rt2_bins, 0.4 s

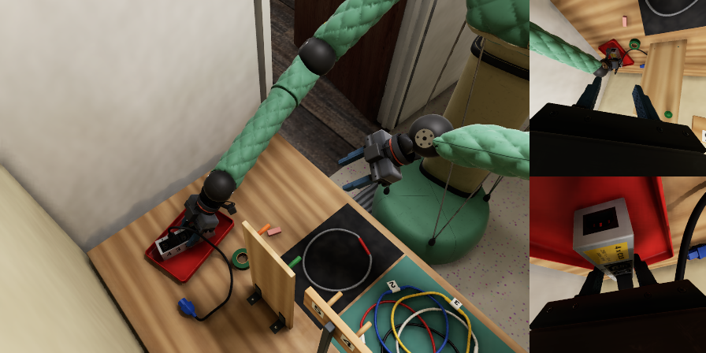R 1035 -454 44, 60 -21 -77, 34 94 0, 50. L 759 -115 358, 43 -58 -69, 71 69 -13, 56. Camera 1287 131 1170, -41 -40 -82, -65 76 -4

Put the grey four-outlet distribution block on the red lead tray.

0 128 128 125 128 128 128 163 128 128 128 128 128 128 126
